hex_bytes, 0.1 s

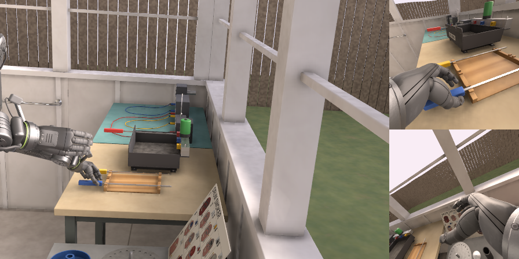R -273 357 1056, 21 34 92, 98 0 -22, 64, tips 13 1 105, 18 78 106, 3 78 105, -10 78 102, -23 79 90. L -328 722 1619, 55 84 3, 5 0 -100, 31, tips 13 -18 104, 20 -61 105, 5 -62 105, -8 -33 55, -18 -33 50. Base. Camera 753, 2 29 96, 100 -7 0

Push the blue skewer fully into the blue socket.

800800800800800800329800800800800800800800800800800800800800800800800800800800800800999800800800800800800800800800800800800800800800800800800
